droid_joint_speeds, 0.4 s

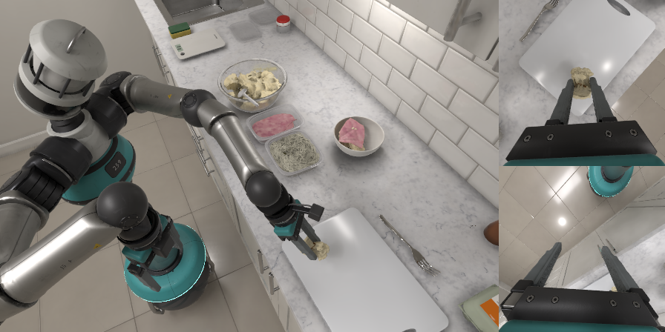R joints 119 53 -92 102 112 -106 52, 372 -208 193, 0 0 -100, 0 100 0, 80. L joints 103 -5 -114 42 95 -63 -129, 633 -29 82, 50 1 -87, 4 -100 1, 31. Torso joints 207. Camera 658 -362 812, -27 55 -79, 93 35 -8

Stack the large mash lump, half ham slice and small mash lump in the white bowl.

[0.00, -0.01, 0.00, 0.00, 0.00, 0.00, 0.01, 0.00, 0.02, 0.07, 0.01, 0.07, -0.01, 0.00, 0.01, 0.62, 0.000]
